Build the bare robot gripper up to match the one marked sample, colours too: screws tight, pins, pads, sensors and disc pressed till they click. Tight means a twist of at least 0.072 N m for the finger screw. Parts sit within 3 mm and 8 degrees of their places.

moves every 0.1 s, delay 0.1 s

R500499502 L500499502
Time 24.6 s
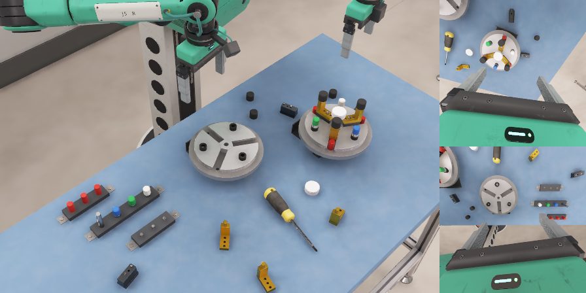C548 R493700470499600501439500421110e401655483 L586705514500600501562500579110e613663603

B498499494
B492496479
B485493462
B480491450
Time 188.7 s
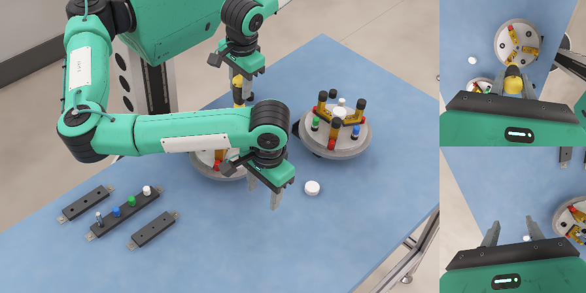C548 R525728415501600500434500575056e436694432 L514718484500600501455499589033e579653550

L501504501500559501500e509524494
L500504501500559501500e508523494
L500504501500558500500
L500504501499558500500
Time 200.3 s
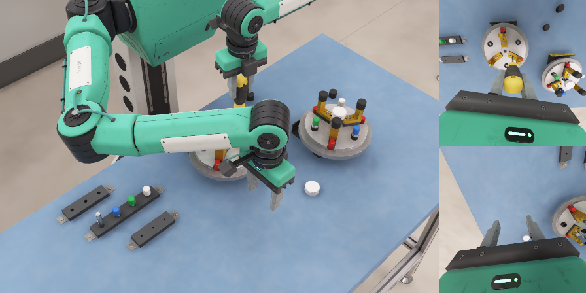C548 R525728415501600500434500575056e436694432 L514718484500600501593499538032e582665546

L500503501499532501500
L500497501499506501500
L500491501499481501500e499491503
L499490502500461500500e498484505
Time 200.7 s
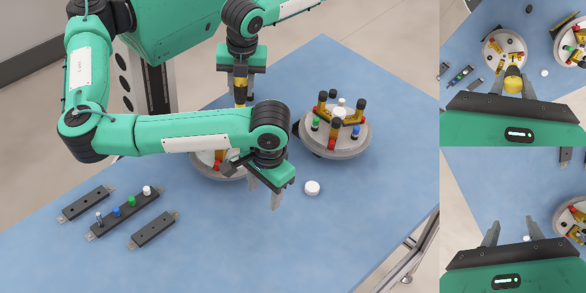C548 R525729414500600500434500575056e436694432 L514718484500600501600500499032e583667546

L499495503500448500500e497484504
L499498502500443500500e497486504
L500498501500441500500
L500499501500441500500e495483505
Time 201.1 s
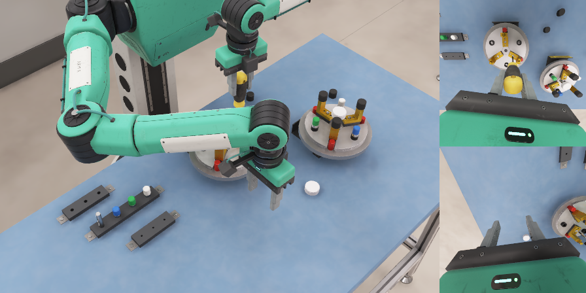C548 R525728415501600500434500575056e436694432 L513716484500600501572500569032e581660548

L500499501500441500500
L500499502500442500500
L500499502500442499500e492481505
L500499501500442499500
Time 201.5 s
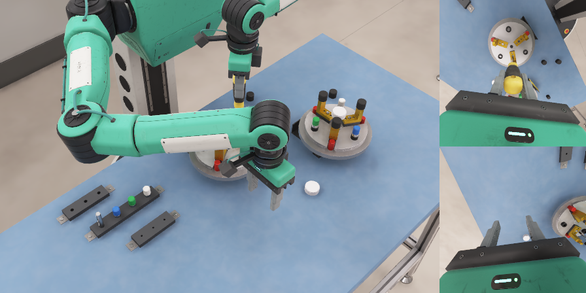C548 R525728414501600500434500575056e436694432 L514716484499600501503499600032e579654550

L500498501499441500500
L500498501499441500500e489480506
L501498502500441500500
L501499502500442500500e485479505
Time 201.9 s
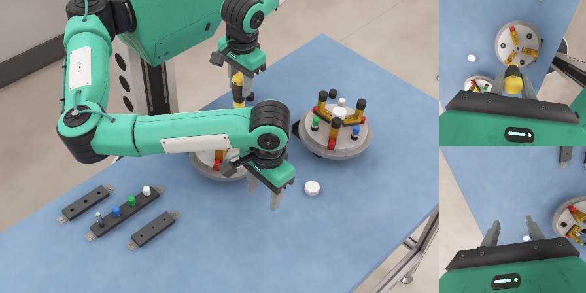C548 R525729414500600500434500575056e436694432 L514716484500600500424500565032e575645553

L501499502500442500500
L500499502500442500500
L500499502500442500500e479478505
L501499502500442499500
